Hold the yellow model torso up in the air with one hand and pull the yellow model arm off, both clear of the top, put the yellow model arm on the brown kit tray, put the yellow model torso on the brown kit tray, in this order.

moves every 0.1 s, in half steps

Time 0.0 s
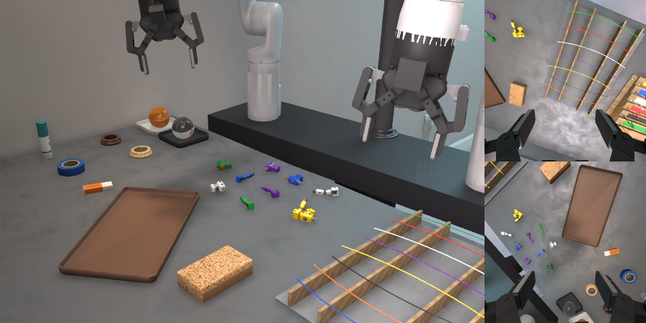C525 R465563502512599490401511491085e494463575 L555571419487599496588509453086e619458468

hold
L499502502500498500500
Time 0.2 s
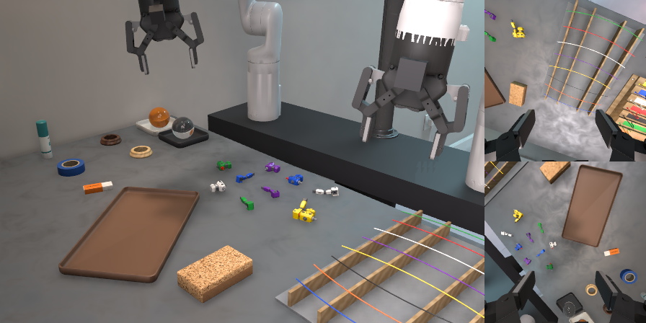C525 R465563502512599490401511491085e494463575 L555571419487599496588509454086e619458468

L498504506502496501500
L497506512504492501500
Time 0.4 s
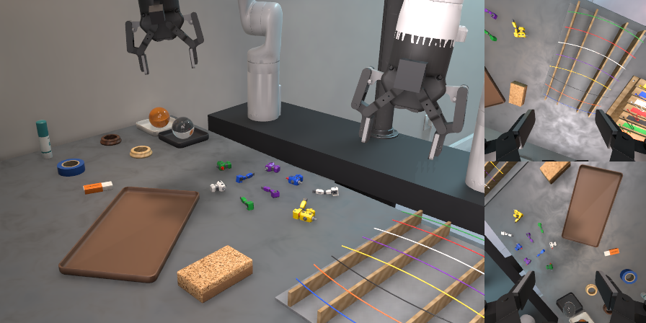C525 R465563502512599490401511491085e494463575 L554571420487599496589510456086e619458468

L495512517504486499500
L491518524506478500500
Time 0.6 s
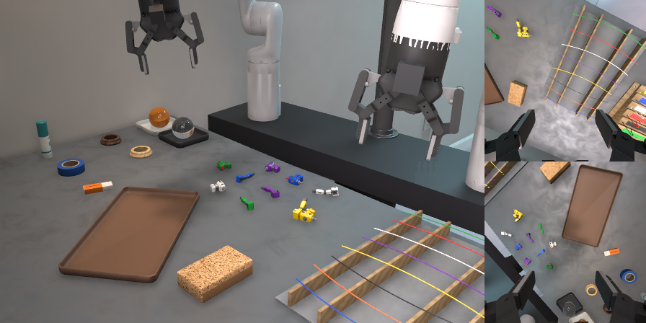C525 R465563502512599490401511491085e494463575 L554573422488599498592511462086e618458468

L489524532508472500500
L490526537510468501500
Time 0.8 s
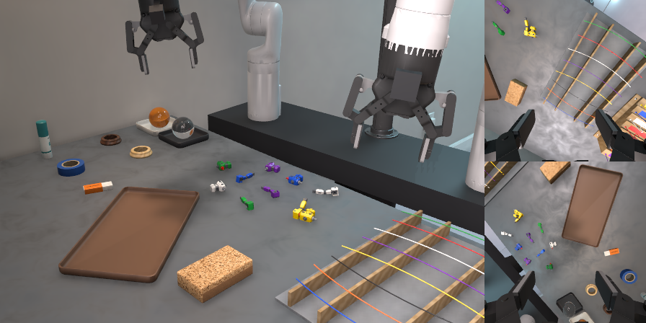C525 R465563502512599490401511491085e494463575 L553576425488599500596512473086e617458468

L488528540510468501500
L488528540510468501500
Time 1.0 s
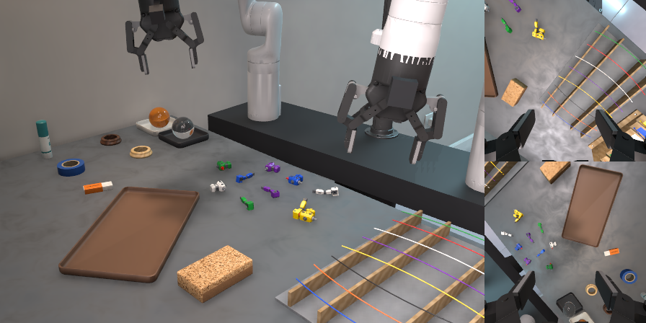C525 R465563502512599490401511491085e494463575 L551579430487599502598513486086e615458468

L487528540510466501500
L487528540510466501500
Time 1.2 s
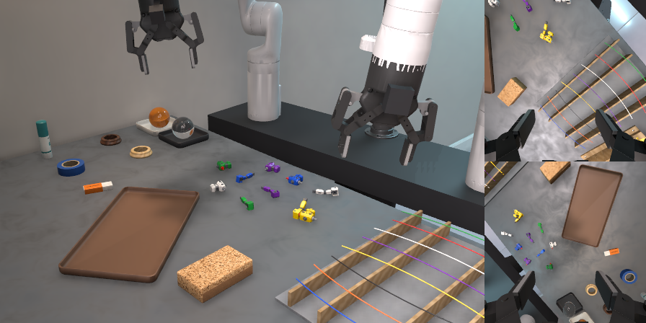C525 R465563502512599490401511491085e494463575 L550582434487599504599513500086e614458469

L488526540510468501500
L487526538510468501500
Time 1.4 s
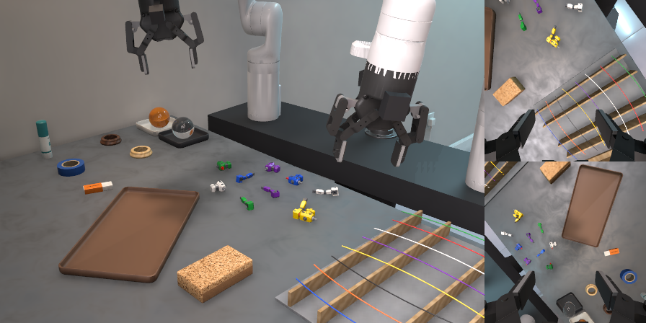C525 R465563502512599490401511491085e494463575 L549585439486599507598513512086e612459469

L487526540510466501500
L489528538510466501500
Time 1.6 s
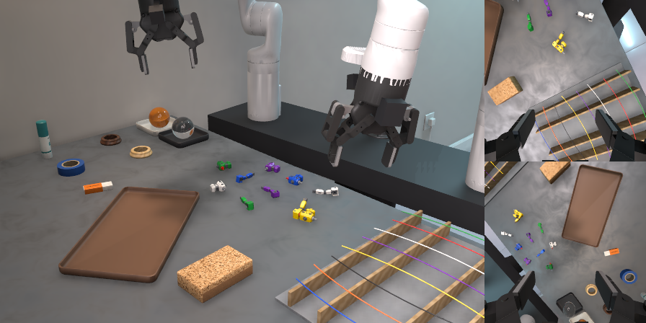C525 R465563502512599490401511491085e494463575 L547588443485598508596513526086e610459469

L487528538510468501500
L487528538510468501500
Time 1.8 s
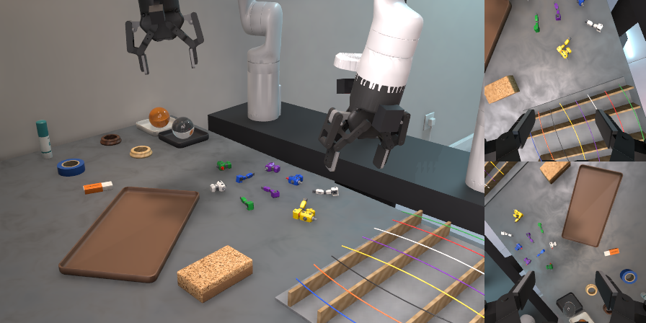C525 R465563502512599490401511491085e494463575 L546591447483598510592512538086e609459469

L487526540510466501467
L488526540510466501500
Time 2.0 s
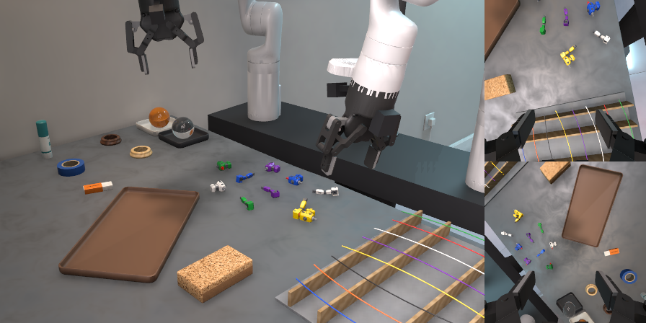C525 R465563502512599490401511491085e494463575 L544594452482598512586510551086e607460469

L488528540512468501500
L487528540512468501500
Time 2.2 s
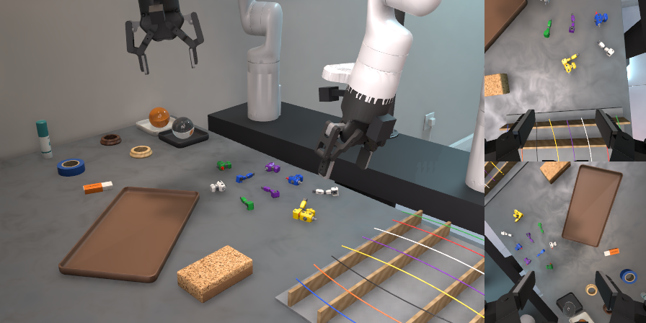C525 R465563502512599490401511491085e494463575 L543597456480597514579508561083e605460469

L487526538510466501500
L486528542510466501500
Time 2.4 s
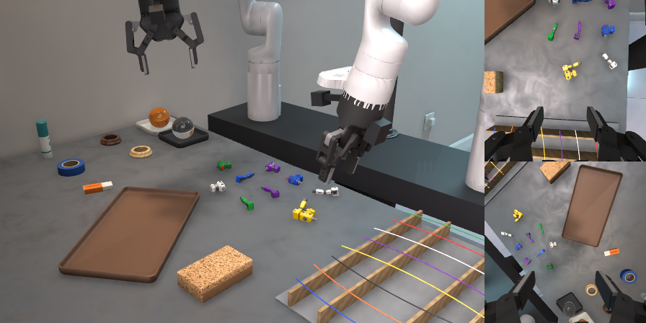C525 R465563502512599490401511491085e494463575 L542600460478596515570505571057e603461469

L485532539510468503500
L485540537510472503500
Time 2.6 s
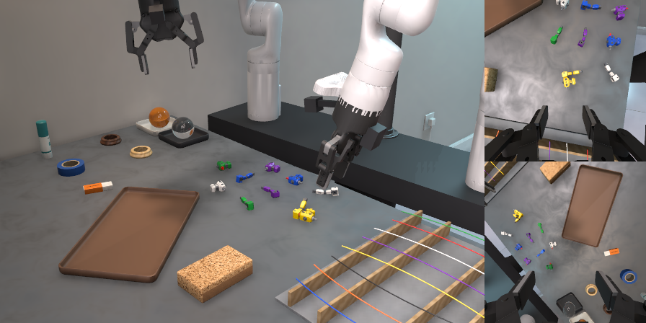C525 R465563502512599490401511491085e494463575 L540604465475596516561503579053e600462469

L484546533508476500500
L487546525504484499500
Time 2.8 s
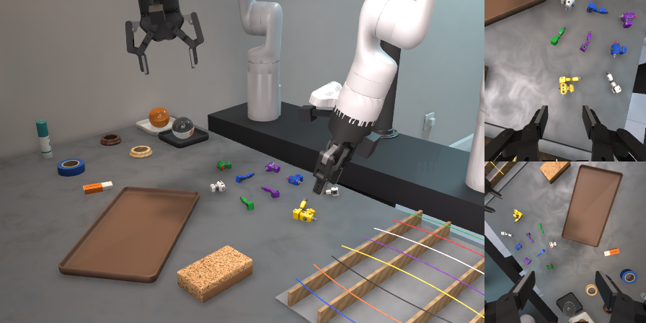C525 R465563502512599490401511491085e494463575 L538610468475595516554500584053e596464467

L488536513
L494522507
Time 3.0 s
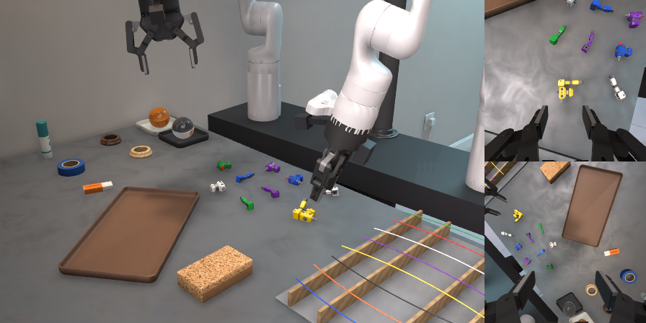C525 R465563502512599490401511491085e494463575 L537613469474595516553500585053e593466465

L496508501499500502500
hold
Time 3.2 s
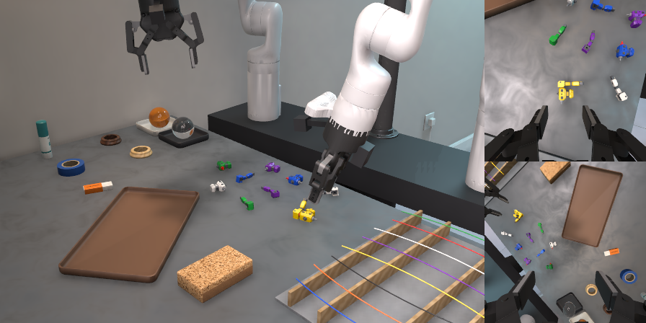C525 R465563502512599490401511491085e494463575 L537614469474595516552500585053e592467464

hold
L500502500
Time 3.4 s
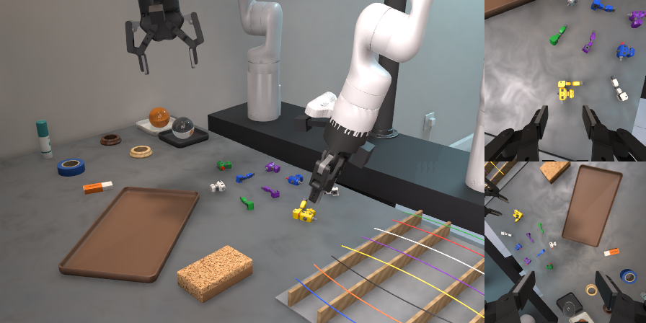C525 R465563502512599490401511491085e494463576 L537614469474595516553500585053e592467464

L497512503502498501500
L492524506
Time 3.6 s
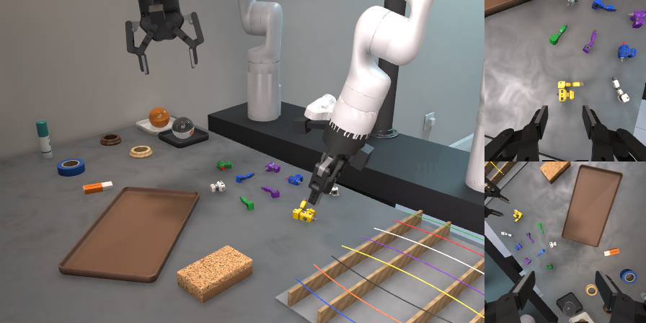C525 R465563502512599490401511491085e494463576 L537616470474595516552500586053e591468462

L490530507500498500500
L490532507500498500500
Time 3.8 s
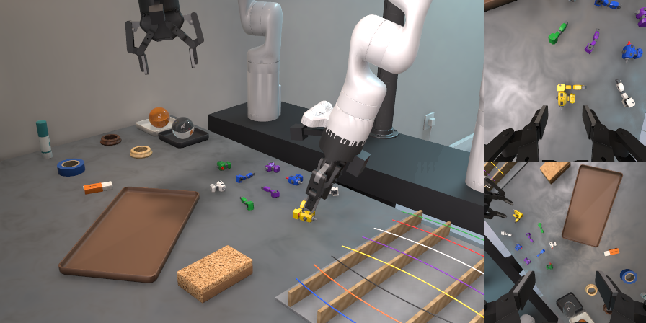C525 R465563502511599490401511491085e494463576 L535619471473595516551500586053e588470460

L490530505500498500500
L491528504
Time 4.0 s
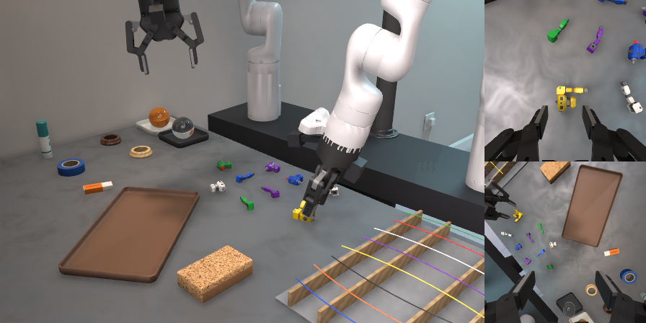C525 R465563502511599490401511491085e494463576 L534622471474595516551500586053e585473458

L493524504
L495520505
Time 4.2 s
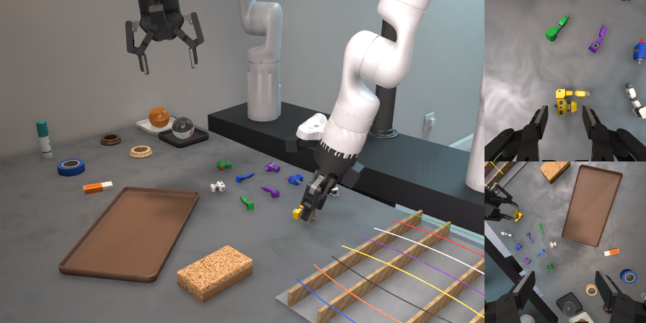C525 R465563502511599490401511491085e494463576 L534625472474595516551499586053e583475456

L497512503
hold
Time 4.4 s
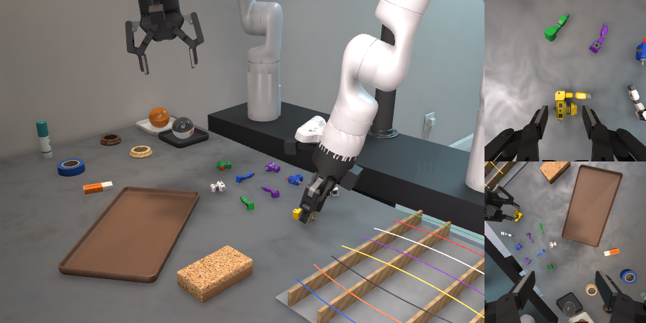C525 R465563502511599490401511491085e494463576 L533626472473595516551500586053e582476455

hold
L501498498500500500460
L501498498500500500460
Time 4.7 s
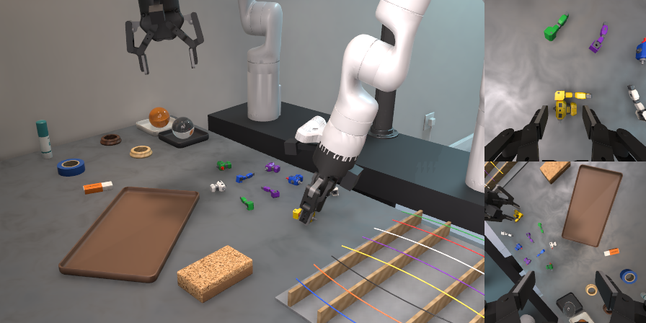C525 R465563502512599490401511491085e494463575 L533626472474595516551500586053e582476455

L500500500500500500460
L500500500500500500460
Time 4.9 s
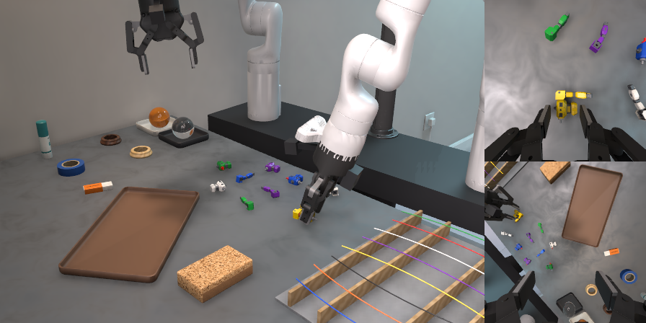C525 R465563502512599490401511491085e494463575 L533626472473595516551500586038e582476455

L500500500500500500462
L500500500
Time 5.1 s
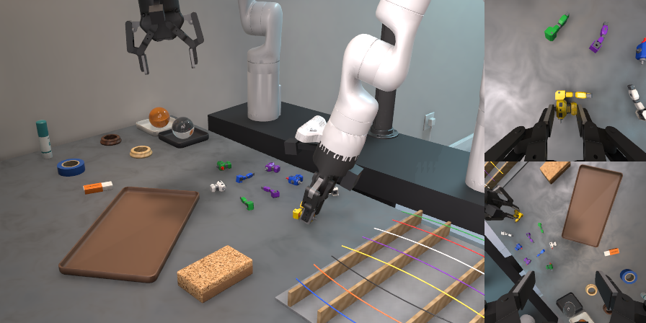C525 R465563502512599490401511491085e494463575 L533626472473595516551500586034e582476455

hold
hold
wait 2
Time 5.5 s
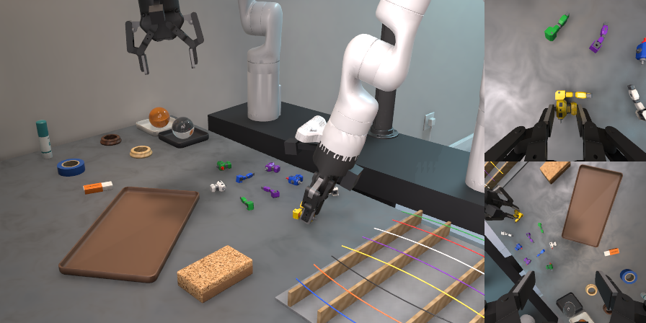C525 R465563502512599490401511491085e494463575 L533626472473595516551500586034e582476455

R499502498499502498500 L500484500
R496504493498506493500 L498464499
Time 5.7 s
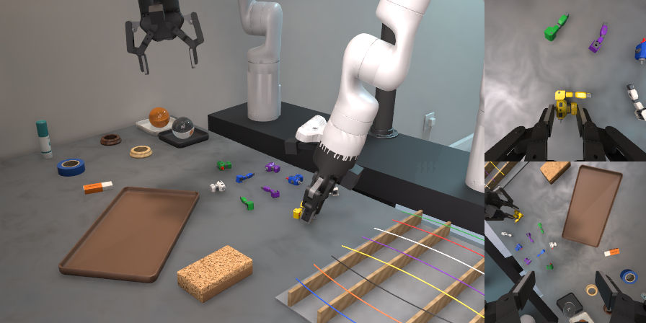C525 R465563502512599490401511492085e494463575 L533625472473595516551499586034e583475456

R493508488495510488500 L492448498499500502500e531464536
R493510481492512483500 L485444496503498503500
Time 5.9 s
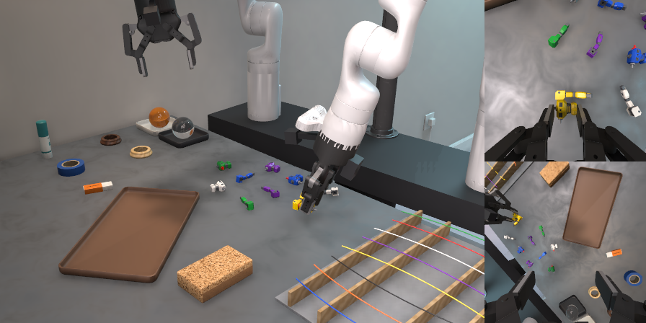C525 R464564501516598487401515495085e492464575 L533619472473595516551500586034e586471460

R490512476491516479500 L465448492506496508500
R487514473491518474500 L442456485509496511500
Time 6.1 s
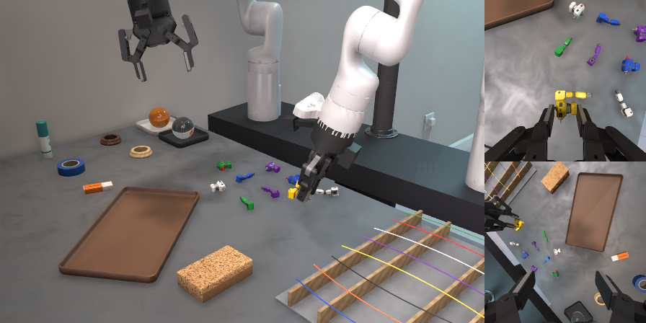C525 R464565498522596483403522500085e488465573 L529613471470594517549500587034e590469462

R485516471489520472500 L420460481512496516500
R485516471487522471460 L408464480515494521500
